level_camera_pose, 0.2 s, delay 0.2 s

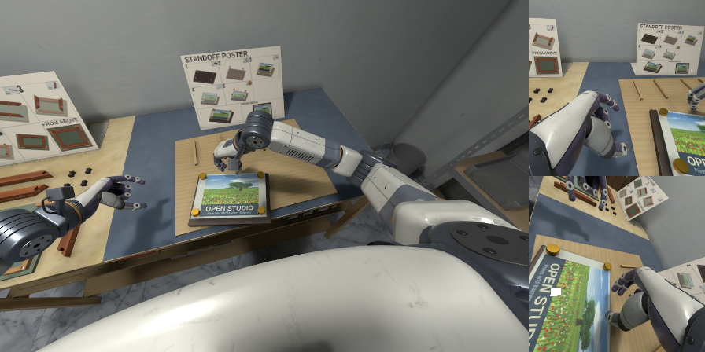R -117 488 356, 0 100 0, -93 0 38, 38, tips 15 21 125, 24 73 126, 6 74 126, -10 40 66, -21 39 59. L -361 456 243, 55 78 30, 45 2 -89, 37, tips 12 -10 124, 21 -88 126, 5 -36 72, -9 -34 63, -20 -35 59. Base. Head -15 56. Camera 585, 0 83 56, 100 0 0
R471622339500600500407500538038t500500500i500500500m500500500r500500500l500500500 L410614311555578530545502411037t500500500i500500500m500500500r500500500l500500500 B500500500 E500500

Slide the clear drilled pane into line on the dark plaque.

R458622338500600500400500506037 L393611305552577537557501418037r500501501l501500500
